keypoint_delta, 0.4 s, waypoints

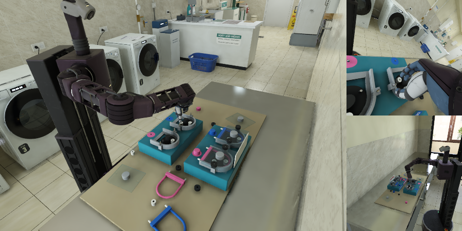R 6 542 810, -1 100 0, -11 0 99, 28, tips 13 19 104, 20 60 105, 5 60 105, -8 34 55, -18 32 49. Base. Camera 691, -2 55 84, 100 5 0

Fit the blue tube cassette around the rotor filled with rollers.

R484495379454500514522499506t500500500i500500500m500500500r500500500l500500500 B500500500
